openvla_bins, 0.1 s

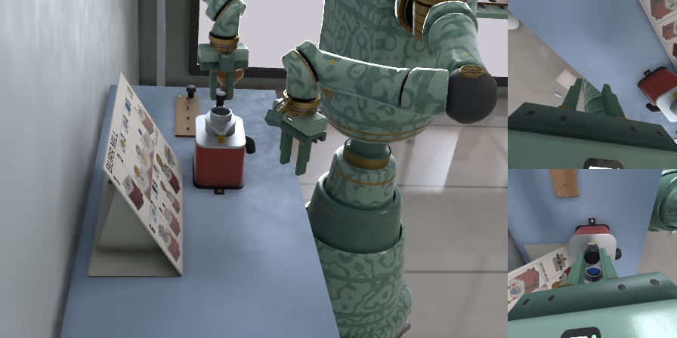R -79 -180 1592, -8 84 54, 96 -7 27, 26. L 77 -12 1320, -8 84 54, -61 -47 64, 37. Base. Camera 1677, 8 -84 -54

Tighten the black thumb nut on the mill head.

128 128 128 127 134 134 94 128 128 128 128 128 128 86 128 128 128
